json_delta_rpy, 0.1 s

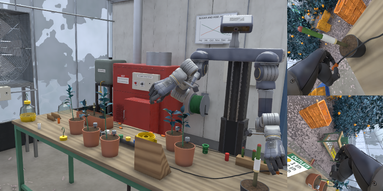R 665 -136 389, 0 -61 -79, 100 0 0, 13, tips 17 27 107, 17 67 108, 6 43 74, -10 40 66, -21 39 60. L 481 382 140, -1 37 -93, -100 -3 0, 2, tips 19 -34 107, 18 -58 108, 6 -45 62, -10 -43 56, -22 -42 51. Base. Camera 1546 528 624, -76 -63 -18, -64 77 3

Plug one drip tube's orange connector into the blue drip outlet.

{"right": {"position": {"x": 0.2, "y": 0.3, "z": -0.1}, "grip": 0.14}, "left": {"position": {"x": -1.1, "y": 22.7, "z": 0.1}, "grip": 0.00}}
